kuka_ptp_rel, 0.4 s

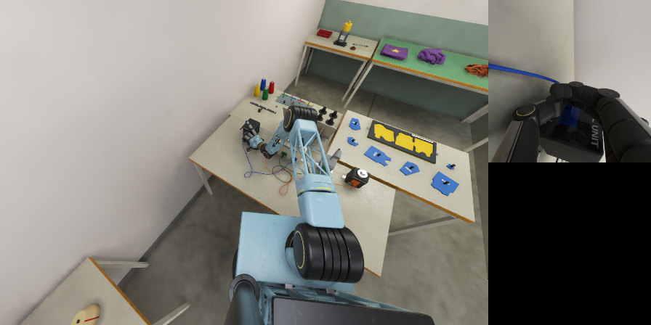R joints -2 86 9 82 -46 -60 4, 888 284 54, 67 69 -26, 19 17 97, 0, tips 0 -12 174, 30 -19 147, 0 11 170, -30 126 155. Torso joints 726. Base. Camera 9 210 1063, 53 5 -85, 9 -100 0

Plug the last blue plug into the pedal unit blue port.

PTP_REL {A1 0.05, A2 0.01, A3 -0.03, A4 -0.17, A5 -0.14, A6 0.11, A7 0.19}
GRIP(21.5)
SET_thumb({thumb_x 0.0, thumb_y -4.7, thumb_z 2.6})
SET_middle({middle_x 0.0, middle_y 16.4, middle_z 0.1})
SET_base({forward -0.3, left 0.0, turn_left 0.05})
